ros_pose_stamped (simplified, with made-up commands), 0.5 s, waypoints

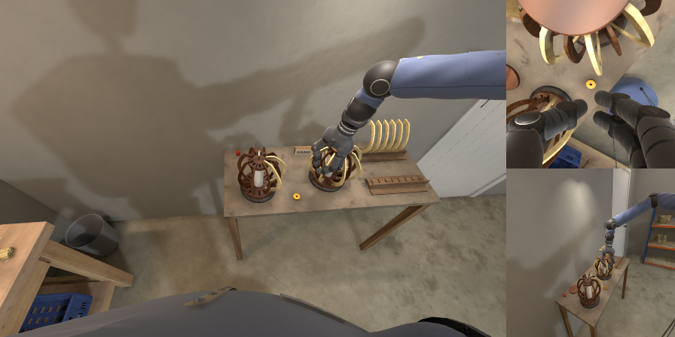R 664 -183 222, -7 22 -97, -74 -66 -9, 8, tips 0 -16 177, 15 14 178, -15 14 178. Base. Head 8 53. Camera 131 3 869, 60 9 -80, 14 -99 0
pose: {position: {x: 0.6643, y: -0.1830, z: 0.2223}, orientation: {x: -0.909, y: 0.401, z: 0.078, w: 0.085}}
gripper: {position: 0.0076}
thumb: {thumb_x: 0.0000, thumb_y: -0.0157, thumb_z: 0.1767}
index: {index_x: 0.0152, index_y: 0.0143, index_z: 0.1780}
middle: {middle_x: -0.0152, middle_y: 0.0145, middle_z: 0.1782}
base: {forward: 0.0000, left: 0.0000, turn_left: 0.000}
head: {pan: 0.136, tilt: 0.921}

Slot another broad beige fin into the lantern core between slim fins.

pose: {position: {x: 0.6508, y: -0.3159, z: 0.2437}, orientation: {x: -0.822, y: 0.557, z: 0.068, w: 0.097}}
gripper: {position: 0.0090}
thumb: {thumb_x: 0.0000, thumb_y: -0.0167, thumb_z: 0.1767}
index: {index_x: 0.0152, index_y: 0.0153, index_z: 0.1780}
middle: {middle_x: -0.0152, middle_y: 0.0155, middle_z: 0.1782}
